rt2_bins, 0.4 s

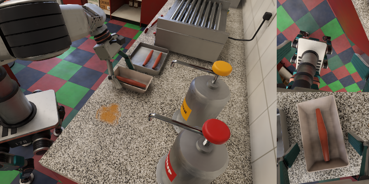R 600 -281 33, 36 -35 -86, -71 -71 0, 122. L 414 -63 216, 0 0 -100, 0 -100 0, 144. Camera 406 -796 540, 31 60 -74, 92 -39 6

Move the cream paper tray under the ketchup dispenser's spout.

0 128 128 128 129 129 128 91 128 128 128 128 128 128 0
